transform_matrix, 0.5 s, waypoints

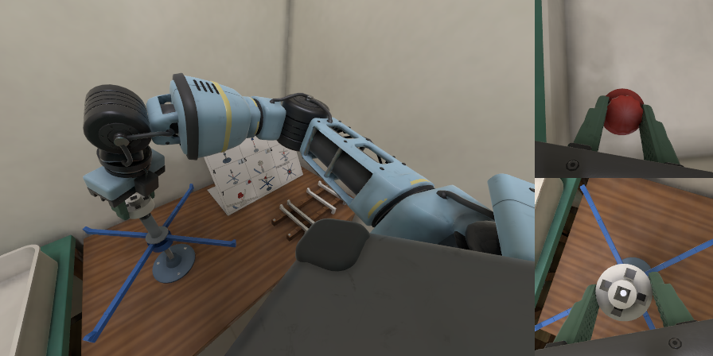R 570 -91 1017, 37 14 -92, 35 -94 0, 54. L 553 417 935, 38 -18 -91, -45 -89 -1, 34. Base. Head -50 38. Camera 179 -66 1296, 51 -60 -61, -76 -65 0
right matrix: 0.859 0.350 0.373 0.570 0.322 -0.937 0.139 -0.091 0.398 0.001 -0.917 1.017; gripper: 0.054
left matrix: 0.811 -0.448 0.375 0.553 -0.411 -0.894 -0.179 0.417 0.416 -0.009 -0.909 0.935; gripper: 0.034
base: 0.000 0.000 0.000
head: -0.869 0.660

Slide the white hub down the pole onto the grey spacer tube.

right matrix: 0.859 0.351 0.372 0.570 0.322 -0.937 0.139 -0.091 0.397 0.001 -0.918 0.997; gripper: 0.043
left matrix: 0.811 -0.445 0.380 0.554 -0.407 -0.896 -0.181 0.417 0.421 -0.008 -0.907 0.935; gripper: 0.022
head: -0.861 0.660
